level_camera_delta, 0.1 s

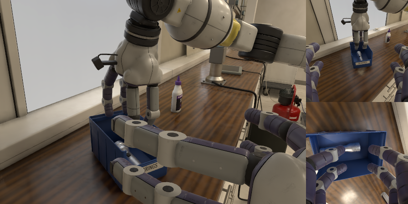R -70 286 635, -18 96 20, -53 -27 80, 62, tips 29 -44 234, 29 44 234, -29 44 234, -29 -44 234. L 75 172 310, -43 13 89, 90 9 42, 202, tips 29 117 235, 29 -117 234, -29 -117 234, -29 117 234. Camera 432, 2 35 94, 100 -4 0

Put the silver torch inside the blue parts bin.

R512454498494499508500t500500500i500500500m500500500r500500500 L500499501500500500500
